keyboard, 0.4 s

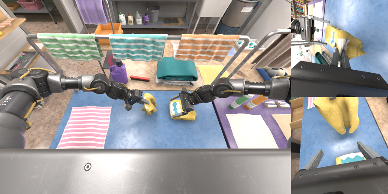R 175 627 313, -67 75 0, 0 1 100, 110. L 6 590 325, 77 64 0, -64 77 0, 7. Base. Head 0 58. Camera 1625, 0 85 53, 100 0 0

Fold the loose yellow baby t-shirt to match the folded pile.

L> d9 f15 s3 x1
